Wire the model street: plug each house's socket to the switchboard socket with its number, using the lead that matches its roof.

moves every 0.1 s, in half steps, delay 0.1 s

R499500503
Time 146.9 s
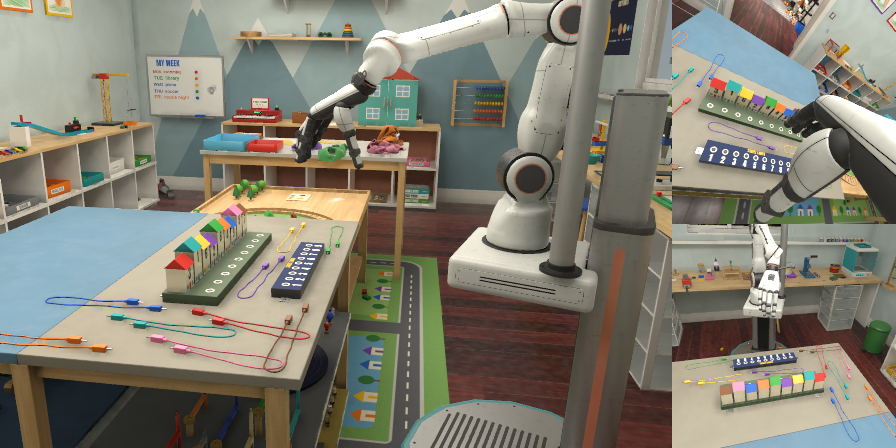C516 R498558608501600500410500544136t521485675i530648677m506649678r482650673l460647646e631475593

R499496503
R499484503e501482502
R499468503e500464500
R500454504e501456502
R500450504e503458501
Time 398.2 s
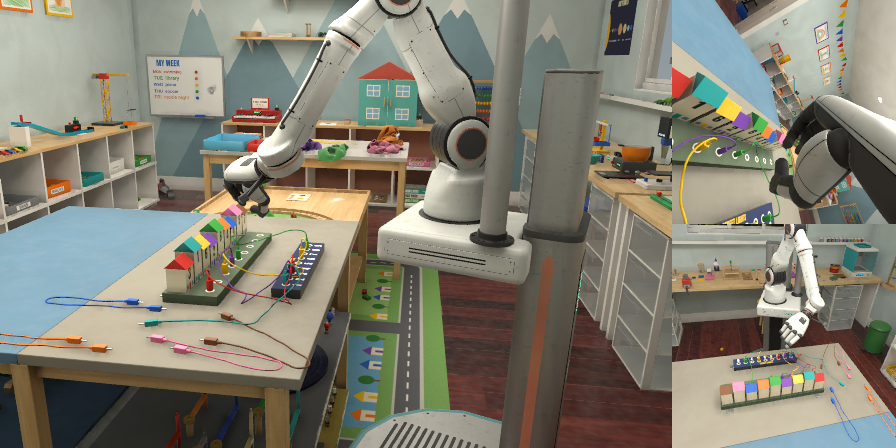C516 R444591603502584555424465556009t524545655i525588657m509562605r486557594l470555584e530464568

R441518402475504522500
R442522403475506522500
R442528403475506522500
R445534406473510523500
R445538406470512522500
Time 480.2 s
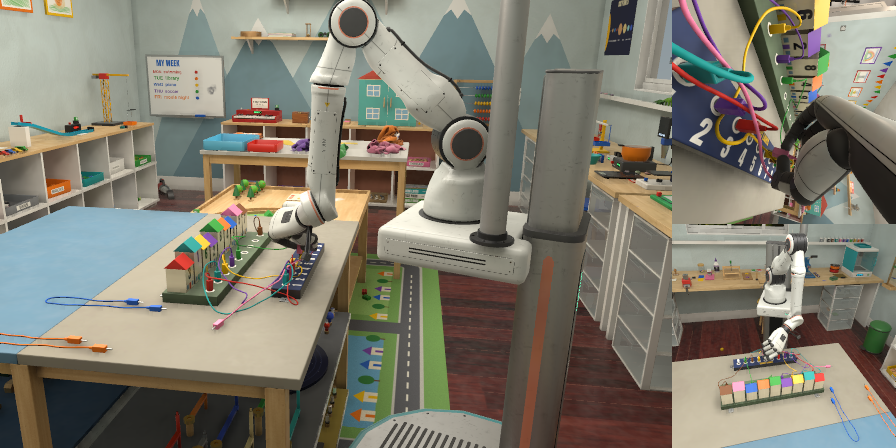C516 R479625630528564571408498538000t524551654i526581657m509564588r485562579l469560572e510479577

R499510503503500503500
R499514503504500505500
R500514500503500503500
R501512502503500503500
R501512502
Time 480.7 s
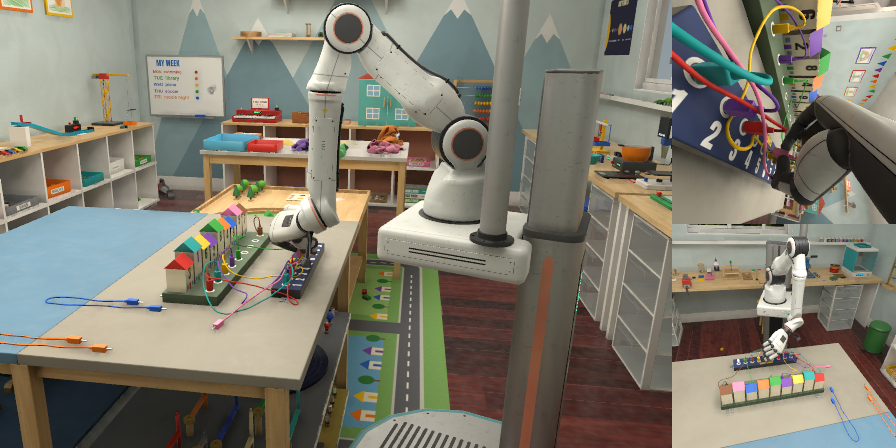C516 R479627630527563573408494538000t524551654i526581657m509564588r485562579l469560572e506483575

R501510502
R500508500i501494497m500500501
R500510500t502506498i501493497
R499510498t502507498i501492496
R498506496t502508497i501491496
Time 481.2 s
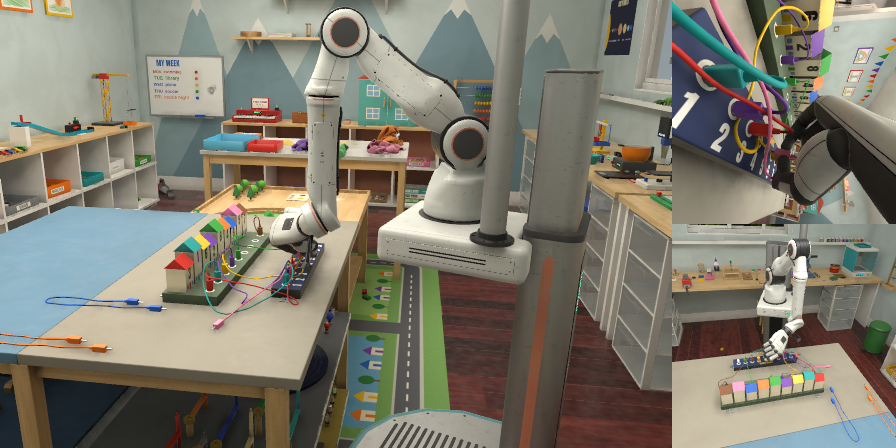C516 R479629629526563573408494538000t524551654i526580657m509564589r485562579l469560572e505484574

R498506495t502509496i502490495
R496506495t502511495i502489494
R497506499t502509497i502491496
R499506503t501505498i501494497m500500499
Ri501495498
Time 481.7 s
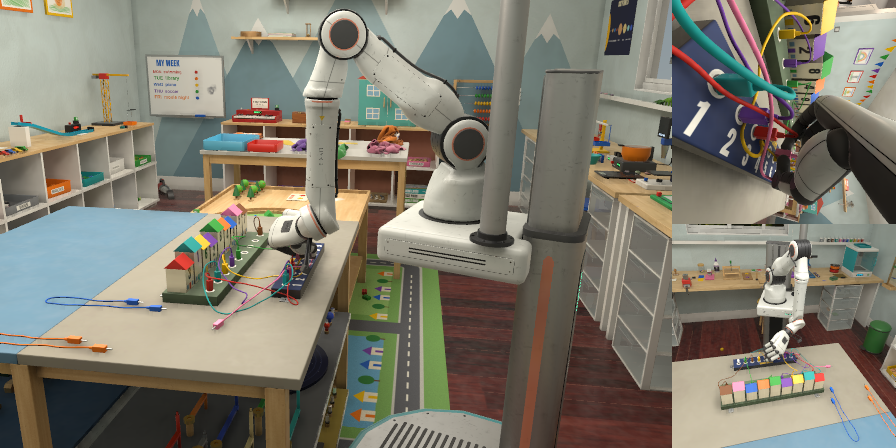C516 R478629628526562574408494538000t524551654i526580657m509564589r485562579l469560572e504485573

Ri501494497
Rt501507498i501493497
Rt502508497i502491496m500500501
Rt502510496i502490495
Ri502489495
Rt502511495i502489494
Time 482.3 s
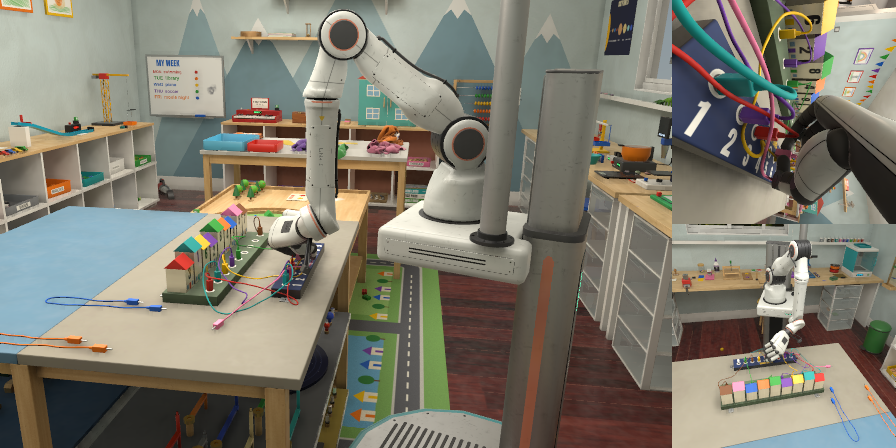C516 R478630628526563573408494538000t524551654i526580657m509564589r485562579l469560572e504485573

hold
R500502504t503519491i503482490m500500501r500499501l501499502
R499502507t505528485i505474483
R501504506500500500500t505529484i503472481l501500501
R503502503501500502500
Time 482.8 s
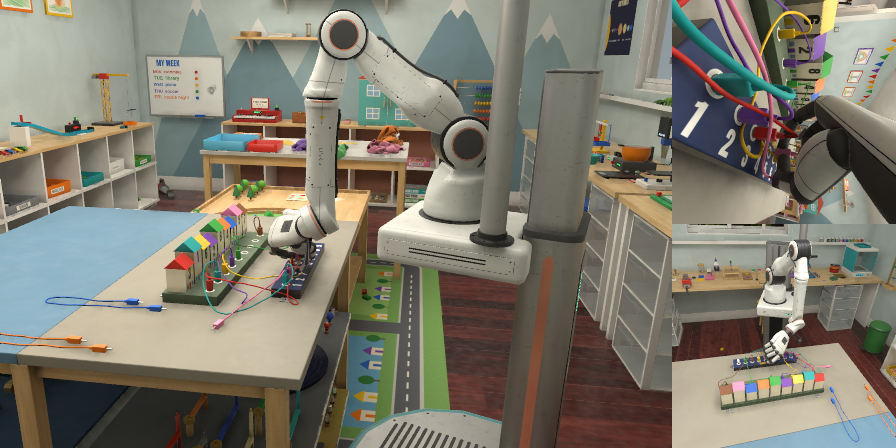C516 R478630628526563573408494538000t523553654i531580657m509564590r485561580l469559573e504485574

R502504504t506528483m500500499r500501499l500501499
R500510504501500502500i506471480
R500514504t506526485i505473482
R501516502t507528484i506471480r500500499
R502516504
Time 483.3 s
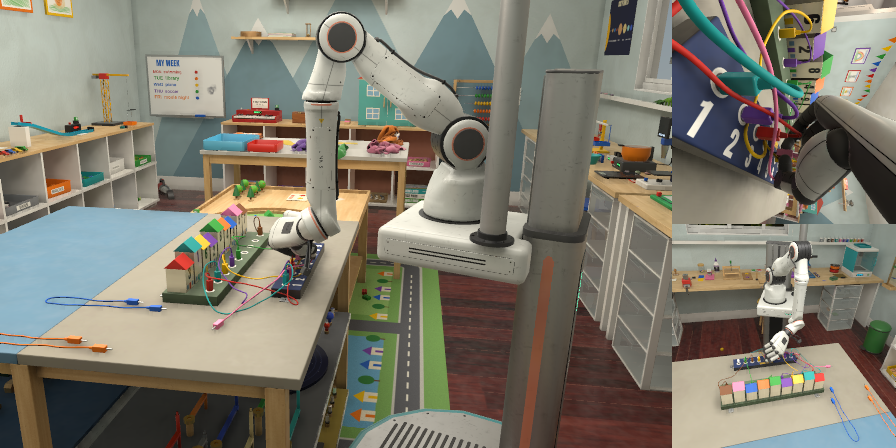C516 R478631628525563574408492538000t521553654i526580657m509564589r486561580l468560572e503487573

R500516504
R500520504
R500522504
R501522506
R501520506
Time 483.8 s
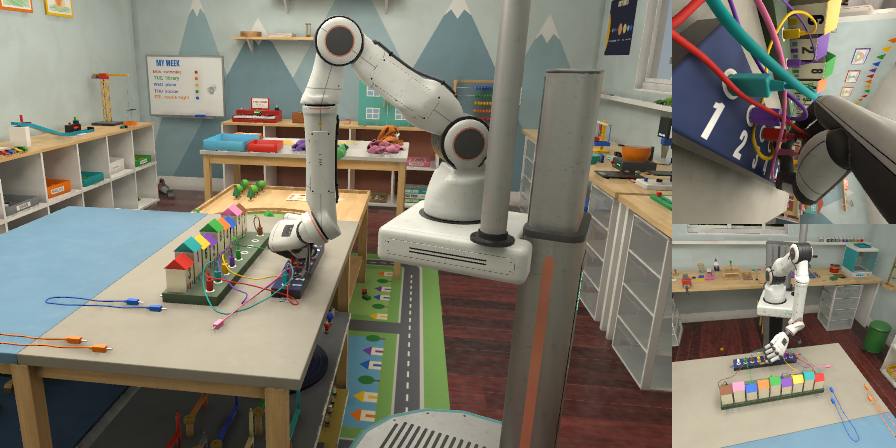C516 R478633628525563574408492538000t518554652i526580657m509564589r486561579l468560572e501489573

R501516506
R501510506
R501508506
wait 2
R500506504
R500504504
hold
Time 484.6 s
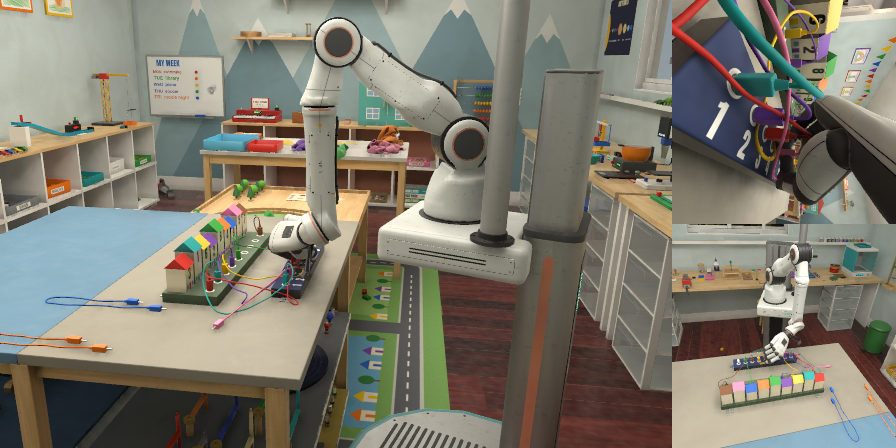C516 R478633628525563574408492538000t519554653i526580657m509564589r486561579l468560572e501489573

hold
R499502503500500500500
hold
hold
hold
R499502503
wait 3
R500504504500498500500t509527485
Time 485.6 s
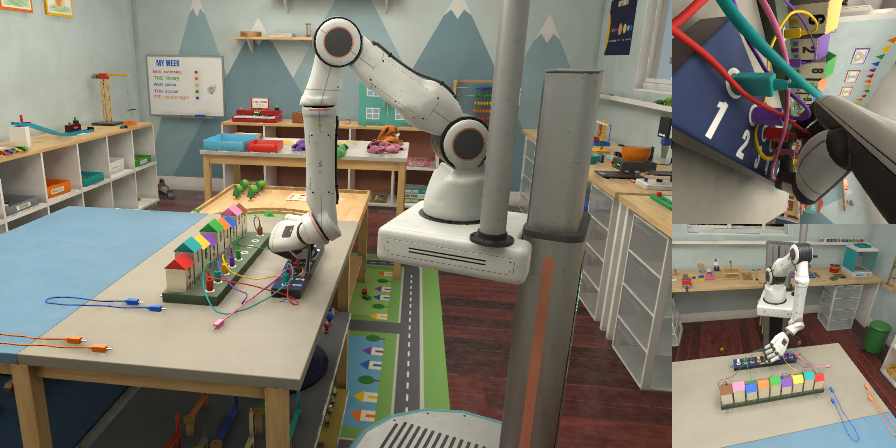C516 R478633628525562574408491538000t520554653i526580657m509564589r486561579l468560572e501489573

R500506504499498498500t508518491i504480487m500499504r500499502l501498503
R500506504499500498500t506503498i501496495m500497510r500497509l502496505
R500504504t505493501i499506499m500500511r500498509l501498508
R500500504t505492502i499508500m499500511r500498506l501499506
R500492504500502500500t503492502i498508501r500500503l500499504
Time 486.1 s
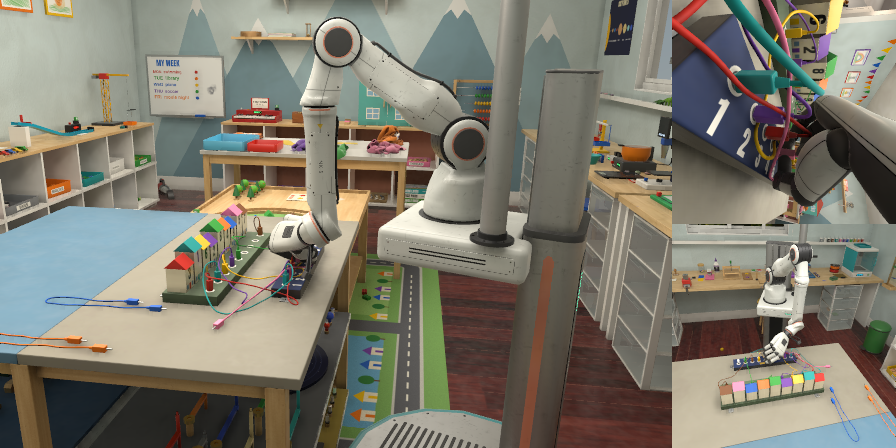C516 R478633628525562574408492538004t524549653i525585656m509562601r486559588l469556580e502489573

R500488504t502494502i499504501m500499505r500500503l500500502
R500490504i500501500r500500503l500500502
R500494504i500499500r500500503l501500503
hold
Rt500501500r500499502l501500502
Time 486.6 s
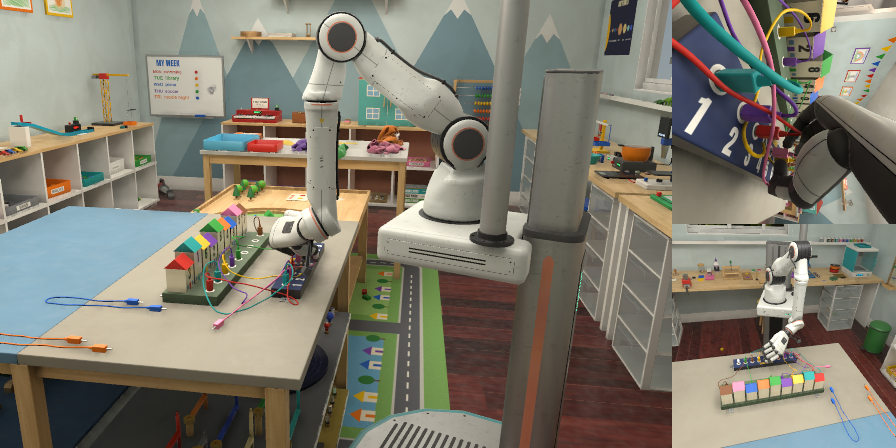C516 R478630629525562574408492538010t526544655i525588657m509561605r486557593l470556584e503486574

Ri500499500
Rt499503500i500497500r500499501
R501502502500498500500t499505500i501495500
Ri501495500
Rt500504500i501495500
Rt500503500i501495500
Rt499503500i500495500
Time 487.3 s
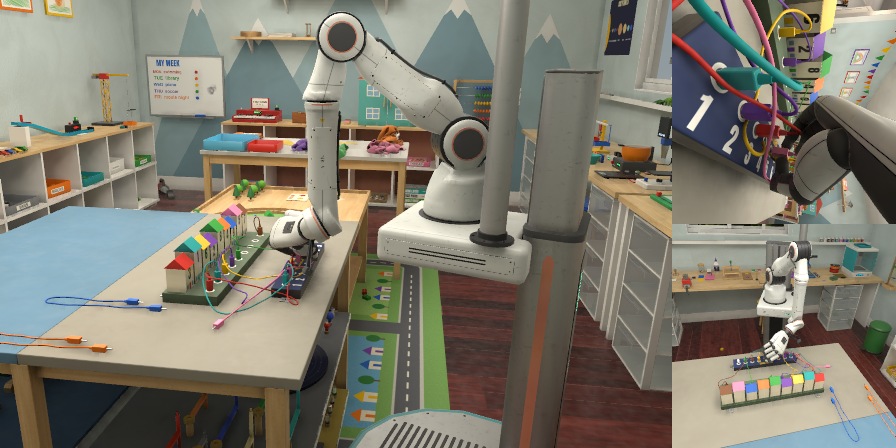C516 R479630629525562574408492538002t525549655i526583657m509561605r486557594l470556584e503486574

R499504503t500504499i500500499
Rt501510495i502489494m500500498r500500498l500500499
Rt503522488i504478487m500500495r500500496l500500496
Rt504529482i506470480r500500496l501501496
Ri505472481m500500495r500500496l501501496
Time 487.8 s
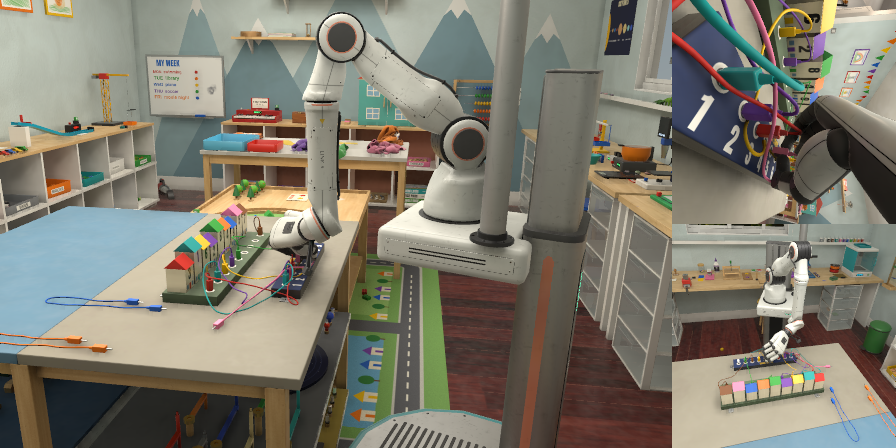C516 R479630629525562574408492538000t525552654i527579656m509562602r486557591l469556582e503486574

Rm500500495r500500496l501501496
Rr500501496
R499500503m500500496r500501496l500501497
R499496503m500500496r500501496l500501497
R499492503
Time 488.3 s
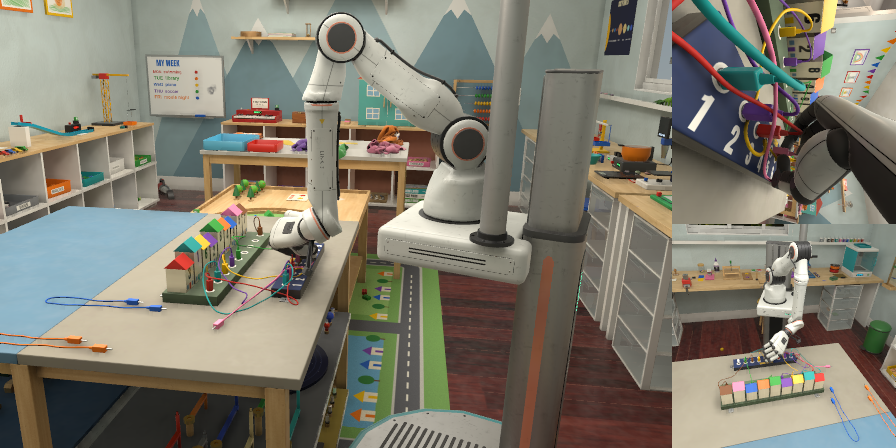C516 R479630629525562574408492538000t524552654i527579656m509562595r486558585l470558577e503486574

R499486503m500500496r500501496l500501497
R498480501
R498478501t504528483m500501497r499502498l500501498
R499480503
R499482503i506472482m500502498r499502499
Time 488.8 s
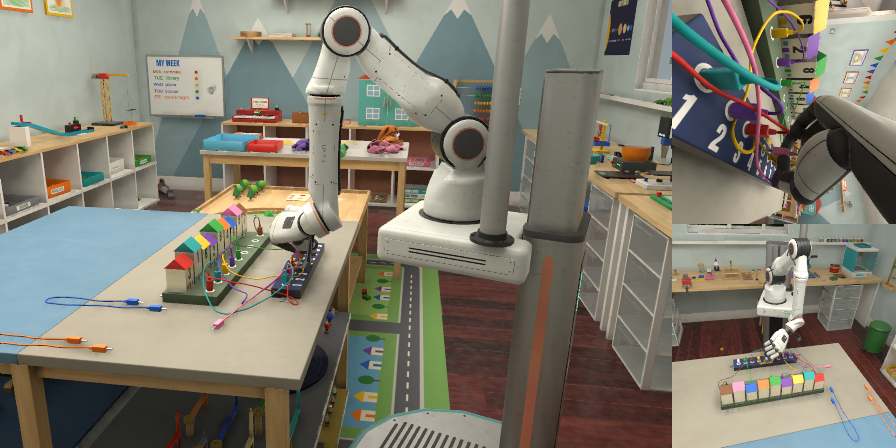C516 R478625629524562574408492537000t524553654i527579656m509562590r486559580l469559573e507481574

R499486503499502498500
R499492503
hold
hold
hold
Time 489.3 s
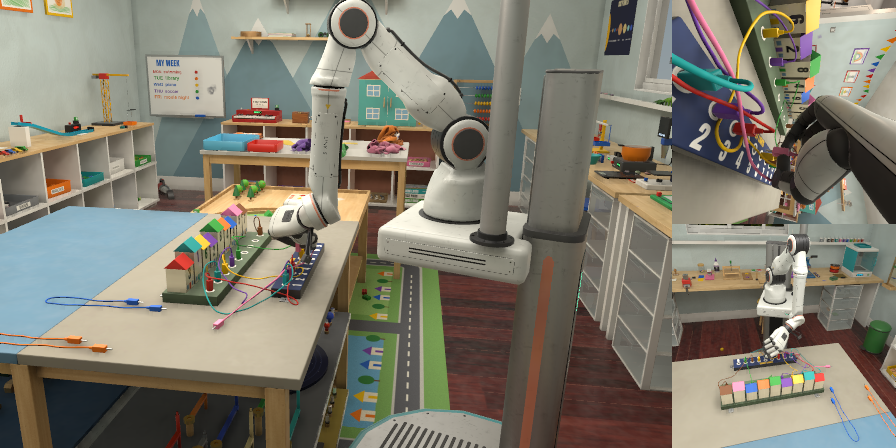C516 R478623629525562574408492538000t524553654i526579656m509564589r486560580l469559573e509479574

R500504504501500502500
R500508504502500504500
R502510505501500506500
R502512504501500506500
R502512504502500505500
R502514504502500504500
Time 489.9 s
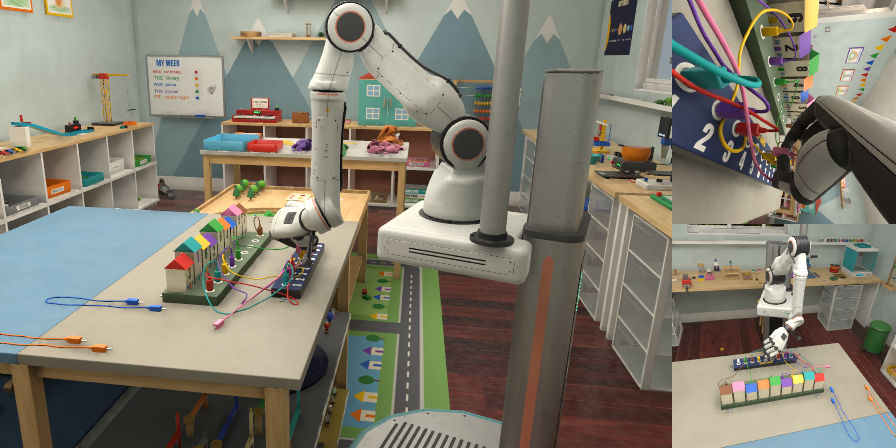C516 R479624629523562575408488538000t524553654i526579656m509564589r486560580l469559573e506482574

R502514504
R499514503
R499514503
R500510500
R500506496
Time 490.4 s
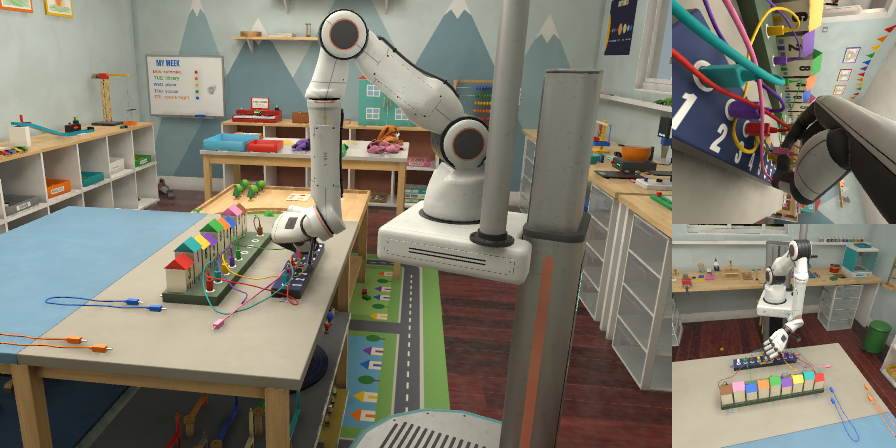C516 R479628629522562575409487538000t524553654i526579656m509564589r486560580l469559573e504485573

R500502491
R500502491
R500502491
R500502491
R500502491
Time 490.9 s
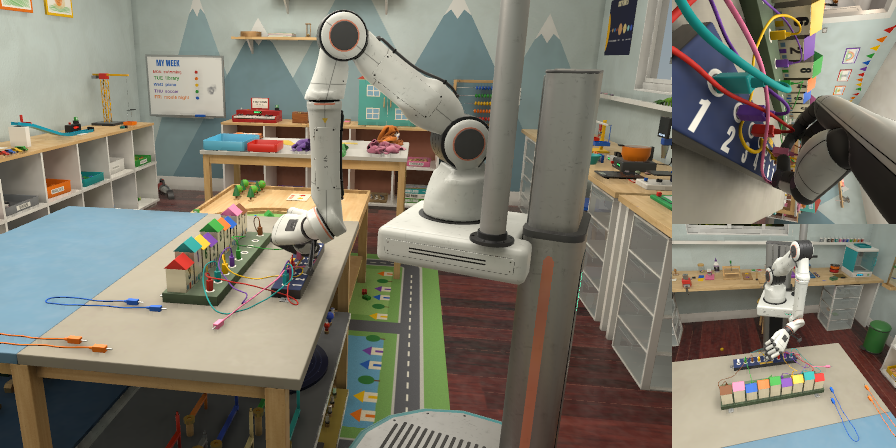C516 R479628626522562575409486538000t524553654i526579656m509564589r486560580l469559573e504485570

R501502493
R500502500
R498502510
R498502514
R498502514
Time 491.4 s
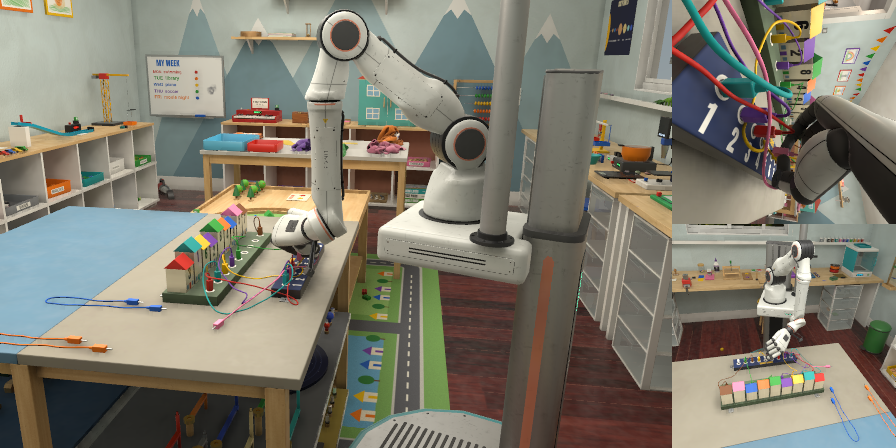C516 R480628626522562575409487538000t524553654i526579656m509564589r486560580l469559573e504485571

R498502514
R498502516
R498502514
R498502514501498502500
R498502514
